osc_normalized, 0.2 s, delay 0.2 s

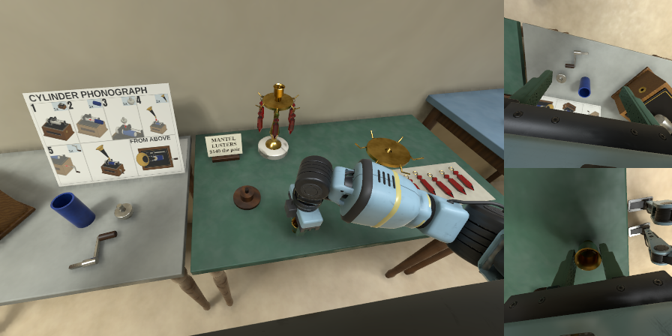R 433 -180 35, 0 0 -100, -100 0 0, 37. L 399 420 328, 0 0 -100, 0 100 0, 110. Base. Camera 175 -12 586, 66 -10 -75, -15 -99 0

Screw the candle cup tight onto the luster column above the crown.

[-0.002, -0.006, 0.062, 0.000, 0.000, 0.000, 0.42, 0.000, 0.000, 0.000, 0.000, 0.000, 0.000, -1.00, 0.000, 0.000, 0.000]
